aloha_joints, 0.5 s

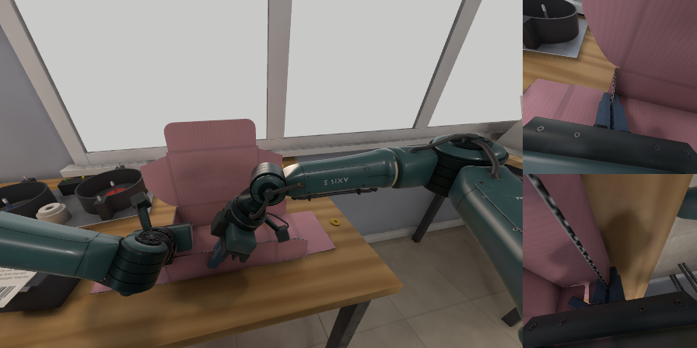R joints 98 32 -100 113 -79 50 -13, 391 24 846, 0 54 -84, -100 1 0, 3. L joints 111 30 -126 128 -151 77 -62, 496 116 851, 85 2 -53, 2 -100 0, 2. Torso joints 250. Base. Head -12 30. Camera 115 -19 1203, 85 -18 -50, -21 -98 0
[1.932, 0.532, -2.195, 2.236, -2.629, 1.343, -1.088, 0.02, 1.712, 0.560, -1.748, 1.969, -1.375, 0.870, -0.225, 0.02, 0.250, 0.000, 0.000, 0.000, -0.207, 0.524]

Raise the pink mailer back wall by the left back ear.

[1.901, 0.505, -2.199, 2.203, -2.604, 1.339, -1.076, 0.00, 1.712, 0.555, -1.746, 1.959, -1.368, 0.876, -0.230, 0.00, 0.248, 0.000, 0.000, 0.000, -0.207, 0.524]
